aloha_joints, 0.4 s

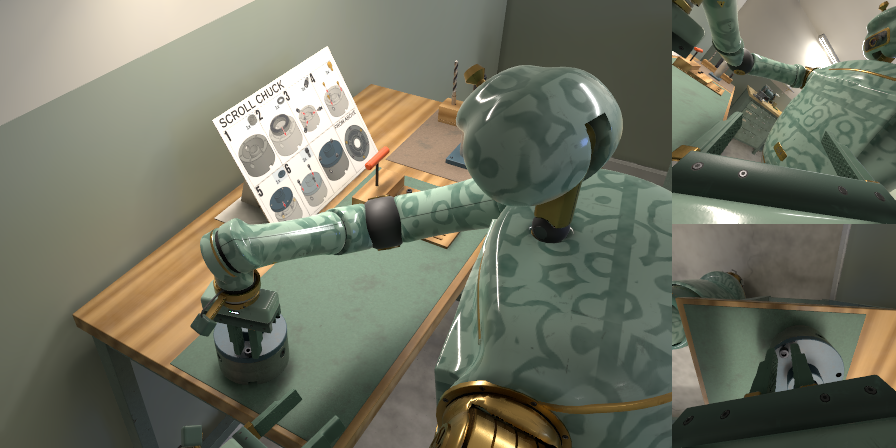R joints 64 8 -59 86 109 -141 -159, 480 -22 87, 0 0 -100, 99 12 0, 20. L joints 24 47 -41 106 -57 91 -94, 300 109 175, -41 -89 21, -75 46 47, 110. Torso joints 344. Base. Camera 51 568 897, 32 -72 -62, -92 -39 -2
[0.422, 0.829, -0.717, 1.855, -0.994, 1.593, -1.637, 1.00, 1.116, 0.131, -1.031, 1.502, 1.896, -2.469, -2.769, 0.18, 0.344, 0.000, 0.000, 0.000]

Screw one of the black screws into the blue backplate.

[0.423, 0.828, -0.717, 1.854, -0.994, 1.594, -1.637, 1.00, 1.161, 0.154, -1.093, 1.496, 1.895, -2.382, -2.396, 0.00, 0.344, 0.000, 0.000, 0.000]
